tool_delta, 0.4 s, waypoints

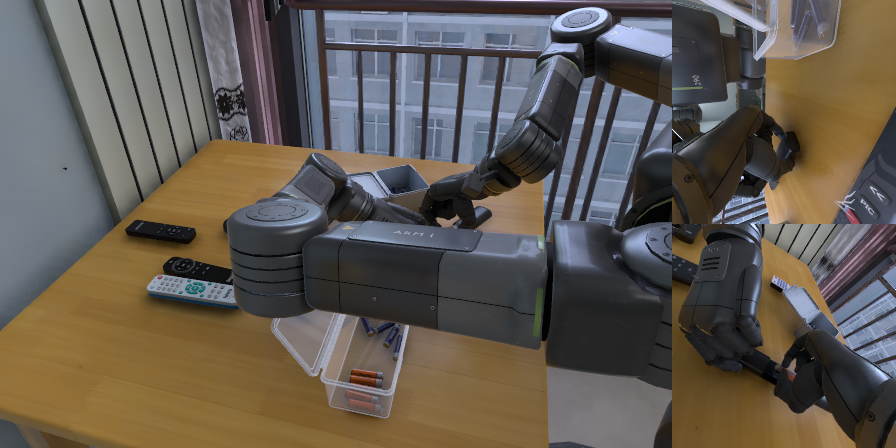R 159 545 730, -9 100 -2, -68 -5 73, 0, tips 17 35 106, 19 56 108, 6 45 64, -10 42 57, -22 41 52. L 107 560 685, 47 76 45, -69 0 72, 17, tips 12 -25 124, 14 -69 125, 7 -45 62, -10 -43 55, -22 -42 51. Base. Camera 573, -3 58 82, 100 5 0

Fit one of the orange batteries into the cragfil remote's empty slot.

R500499515500507500499t501504498i500496497m500500500r500500500l501499501 L503500505500500500485t509461483i508540481m500501501r500500500l500500500 B500500500
